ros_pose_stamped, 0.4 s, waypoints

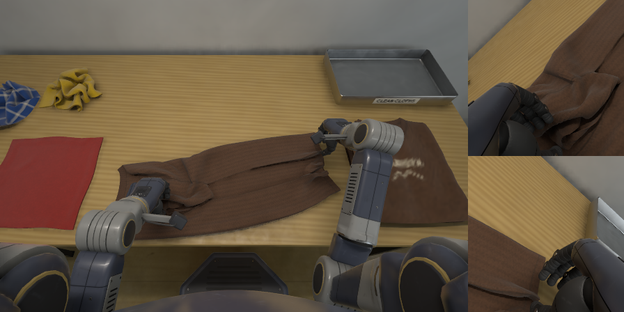R 469 -269 862, 0 0 -100, 100 0 0, 28, tips 15 25 124, 21 68 125, 4 68 125, -13 69 122, -28 71 109. L 288 185 863, 0 0 -100, -100 1 0, 31, tips 15 -24 124, 21 -70 125, 4 -70 125, -12 -70 122, -28 -72 109. Base. Head 0 60. Camera 98 0 1449, 50 0 -87, 0 -100 0
right_pose: {position: {x: 0.4693, y: -0.2691, z: 0.8617}, orientation: {x: -0.707, y: -0.707, z: 0.001, w: 0.001}}
right_gripper: {position: 0.0283}
right_thumb: {thumb_x: 0.0151, thumb_y: 0.0249, thumb_z: 0.1242}
right_index: {index_x: 0.0208, index_y: 0.0681, index_z: 0.1252}
right_middle: {middle_x: 0.0044, middle_y: 0.0685, middle_z: 0.1252}
right_ring: {ring_x: -0.0126, ring_y: 0.0688, ring_z: 0.1217}
right_little: {little_x: -0.0275, little_y: 0.0708, little_z: 0.1094}
left_pose: {position: {x: 0.2882, y: 0.1851, z: 0.8632}, orientation: {x: 0.705, y: -0.709, z: -0.001, w: 0.001}}
left_gripper: {position: 0.0311}
left_thumb: {thumb_x: 0.0151, thumb_y: -0.0238, thumb_z: 0.1242}
left_index: {index_x: 0.0209, index_y: -0.0698, index_z: 0.1254}
left_middle: {middle_x: 0.0036, middle_y: -0.0700, middle_z: 0.1254}
left_ring: {ring_x: -0.0124, ring_y: -0.0705, ring_z: 0.1218}
left_little: {little_x: -0.0279, little_y: -0.0720, little_z: 0.1093}
base: {forward: 0.0000, left: 0.0000, turn_left: 0.000}
head: {pan: 0.000, tilt: 1.050}

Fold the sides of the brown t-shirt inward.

right_pose: {position: {x: 0.4702, y: -0.2683, z: 0.8357}, orientation: {x: -0.707, y: -0.707, z: 0.001, w: 0.002}}
right_gripper: {position: 0.0282}
right_thumb: {thumb_x: 0.0152, thumb_y: 0.0252, thumb_z: 0.1239}
right_index: {index_x: 0.0207, index_y: 0.0687, index_z: 0.1250}
right_ring: {ring_x: -0.0126, ring_y: 0.0687, ring_z: 0.1217}
right_little: {little_x: -0.0275, little_y: 0.0705, little_z: 0.1094}
left_pose: {position: {x: 0.2806, y: 0.1803, z: 0.8386}, orientation: {x: 0.705, y: -0.710, z: -0.001, w: 0.001}}
left_gripper: {position: 0.0167}
left_thumb: {thumb_x: 0.0147, thumb_y: -0.0304, thumb_z: 0.1233}
left_index: {index_x: 0.0209, index_y: -0.0652, index_z: 0.1249}
left_middle: {middle_x: 0.0036, middle_y: -0.0673, middle_z: 0.1249}
left_ring: {ring_x: -0.0124, ring_y: -0.0628, ring_z: 0.1218}
left_little: {little_x: -0.0280, little_y: -0.0655, little_z: 0.1093}
base: {forward: -0.0001, left: 0.0000, turn_left: 0.000}
head: {pan: -0.001, tilt: 1.051}
